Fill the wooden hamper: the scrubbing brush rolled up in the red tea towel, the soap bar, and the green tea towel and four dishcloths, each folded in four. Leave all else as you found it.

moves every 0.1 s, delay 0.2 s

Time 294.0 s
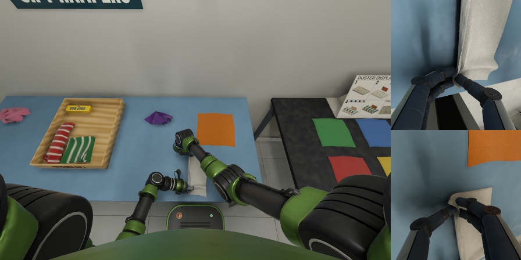C560 R491740343537593499593463498000t500494643i512508645m488508645e532644279 L490740290538593499593462498000t500506643i512492645m488492645e441650218 E500560

R498499500500500502500t500501500i500499500m500499500 L500499498500500502500t500504502i500498501m500498501
R499499500500500503500t500495502i500503501m500504501 L500499498500500503500t500509502i500493501m500494501
R499498499500500503500t500490502i500507501m500508501 L500498499500500503500t500511502i500492501m500492501
R499498498500500503500t500491502i500506501m500506501 L500498500501500503500t500507501i500494501m500495500
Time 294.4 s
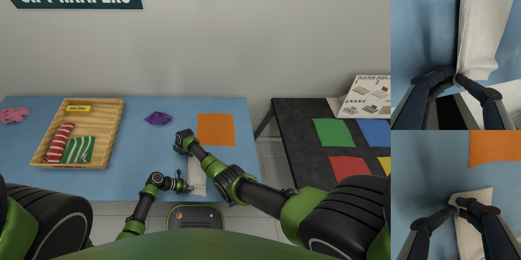C560 R490740343535594499594465498000t500493643i512508646m488508645e532644279 L490740290536593499593464499001t500509644i512491646m488491646e441650218 E500560

R499498498500500503500t500491501i500508501m500508501 L499498500500500503500t500506501i500494501m500494501
R500498499500500503500t500495500i500505500m500504500 L499498499500500503500t500504500i500495500m500495500
R500498499500500503500t500494500i500506500m500506500 L498497499500500503500t500505500i500495500m500495500
R500497499 L499497499
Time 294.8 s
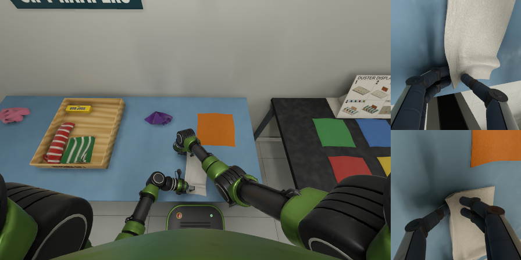C560 R490739343532595499595468498016t500483646i512516647m488516647e533645278 L489739290532595499595468498018t500518646i512483647m488483647e440650217 E500560

R500497499500500502500t500494500i500506500m500506500 L499497500501500503500t500505500i500495500m500495500
R500496499500500503500t500496500i500504500 L498497499500500503500
R501493499500500505500t500496500i500505500m500505500 L498494499500500505500t500503500m500496500
R501490498500500506500t500496500i500504500m500504500 L498490500500500506500t500502500i500498500
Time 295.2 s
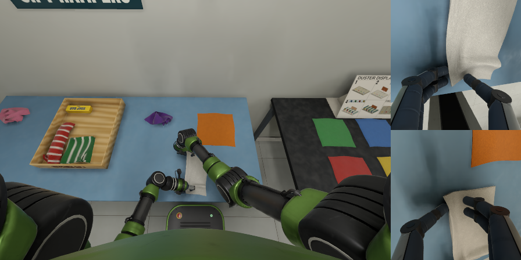C560 R489738343529596499596471498028t500476645i512522647m488522646e534646277 L489738290529596499596471498029t500524645i512478646m488478647e439650216 E500560

R502484497501500507500i500504500m500503500 L499486500501500507500
R502480496501500507500t500496500i500504500m500504500 L498482500501500507500t500502500i500498500m500498500
R502477495500500507500 L497479499500500507500
R502477495500500507500t500497500i500503500m500504500 L497478499500500506500i500498500m500498500
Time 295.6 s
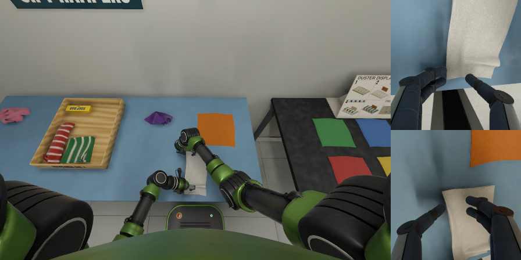C560 R489734343521598500598479498037t500472645i512527647m488526646e537648274 L488735290522598499598478498034t500526645i512475647m488475647e437649215 E500560

R502479495500500507500m500502500 L496478500500500506500t500501500
R502484495500499506500t500498500i500502500m500502500 L495480500500500507500
R503488495501496505500 L493482500501500506500
R504492495501492505500t500498500i500502500m500502500 L491484502
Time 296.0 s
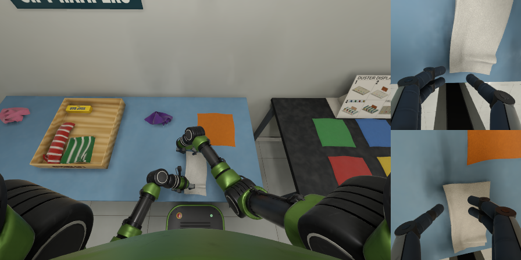C560 R490726342513599500599487498044t500469646i512530647m488530646e542650269 L486727290514599499599486498037t500528646i512473647m488473647e435648213 E500560

R507493494502490504500t500499500m500501500 L488485504502499502500
R509494494502489504500t500499500m500501500 L485486507502499502500
R512495494502488504500t500499500m500501500 L482486510502499502500
R515495494502488504500i500501500 L479486512502500502500
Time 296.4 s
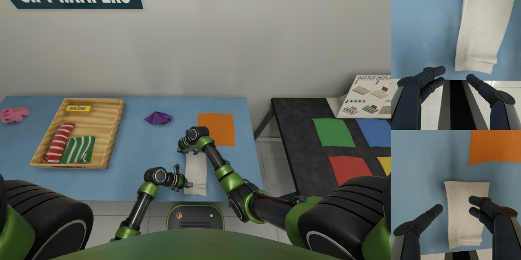C560 R491723340507600503599493508047t500467645i512532647m488531646e545651265 L482721292509600501600491499038t500528646i512473647m488473647e435647211 E500560

R518496494502488504500t500499500m500501500 L476487516502500502500
R520496494503489504500t500498500i500502500m500502500 L473487518502500503500t500501500i500499500m500499500
R522497493503489504500 L470488520502499503500
R524497493502489503500 L468488521502499503500
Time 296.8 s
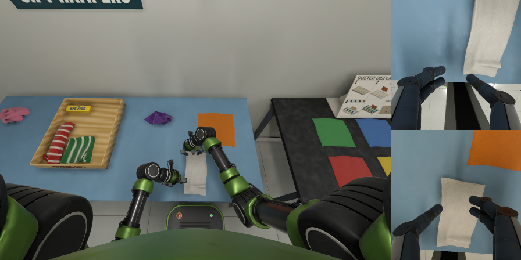C560 R497722338501600506597498523049t500467645i512532647m488532646e548652262 L474716297508600504600492499038t500528646i512473647m488473647e440647210 E500560

R526497492502488503500i500501500 L465489523502500502500
R527497493502488504500t500499500i500501500m500501500 L463489526503500502500
R529498493502488504500 L461490527502500503500
R530498493502489504500t500498500i500502500m500502500 L459490528502499503500
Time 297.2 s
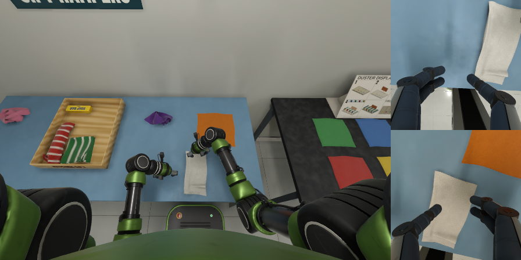C560 R505721336495599509593502537051t500465645i512534647m488534646e551653257 L461712305505600506600495499040t500529646i512472647m488472647e447649215 E500560

R532499493502489503500 L457490530502499503500
R531499492502489503500t500499500 L458491529
R522499494 L471494520501500502500
L485497509
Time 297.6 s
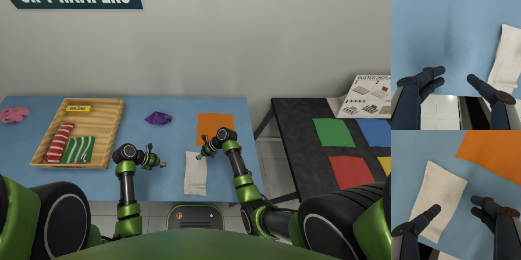C560 R516720334488599511587505550055t500464645i512535647m488535646e554654253 L446709316502600509600498500040t500529646i512472647m488472647e450652226 E500560

R503500499500499500500
L500499499
hold
hold
